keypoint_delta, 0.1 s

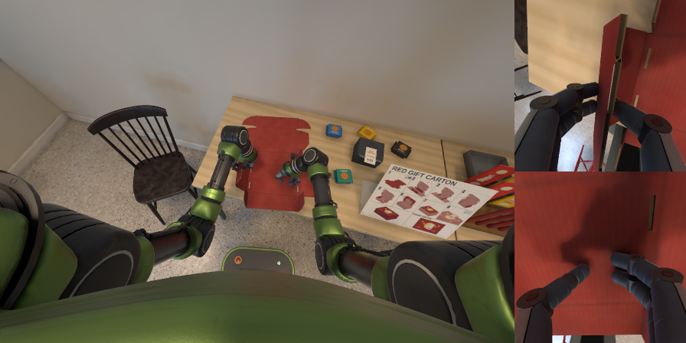R 141 880 388, -4 100 1, 100 4 -8, 24, tips 0 -21 145, 12 20 146, -12 20 146. L -81 802 420, -32 95 3, 95 32 -7, 0, tips 0 7 143, 12 -9 145, -12 -9 145. Base. Camera 1700, 0 90 45, 100 0 0

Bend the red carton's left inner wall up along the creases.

R500506499494499500503500500t500500500i500501500m500500501 L527490498489498500490496500t500496498i500508497m500508497 B500500500
